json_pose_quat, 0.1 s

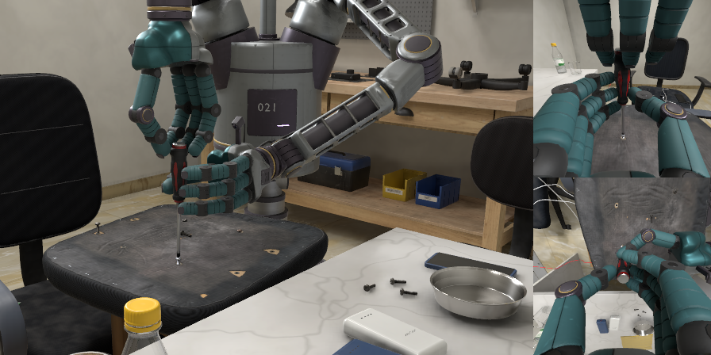R 824 -256 216, 1 1 -100, -69 72 0, 28, tips 0 -27 231, 37 12 232, 0 30 234, -37 22 234. L 827 -239 123, 74 -67 -1, -67 -74 0, 18, tips 0 26 232, 37 -26 234, 0 -21 235, -37 -15 234. Camera 2074 -178 461, -97 8 -25, 8 100 1
{"right": {"position": [0.824, -0.256, 0.216], "rotation": [0.006, -0.374, 0.927, 0.001], "gripper": 0.028, "thumb": [0.000, -0.027, 0.231], "index": [0.037, 0.012, 0.232], "middle": [0.000, 0.030, 0.234], "ring": [-0.037, 0.022, 0.234]}, "left": {"position": [0.827, -0.239, 0.123], "rotation": [0.251, 0.663, -0.254, 0.658], "gripper": 0.018, "thumb": [0.000, 0.026, 0.232], "index": [0.037, -0.026, 0.234], "middle": [0.000, -0.021, 0.235], "ring": [-0.037, -0.015, 0.234]}}

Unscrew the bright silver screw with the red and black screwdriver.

{"right": {"position": [0.820, -0.252, 0.218], "rotation": [0.000, -0.173, 0.985, 0.001], "gripper": 0.044, "thumb": [0.000, -0.036, 0.231], "index": [0.037, 0.030, 0.234], "middle": [0.000, 0.035, 0.234], "ring": [-0.037, 0.031, 0.234]}, "left": {"position": [0.828, -0.239, 0.123], "gripper": 0.003, "thumb": [0.000, 0.021, 0.230], "index": [0.037, -0.023, 0.234], "middle": [0.000, -0.019, 0.234], "ring": [-0.037, -0.013, 0.234]}}
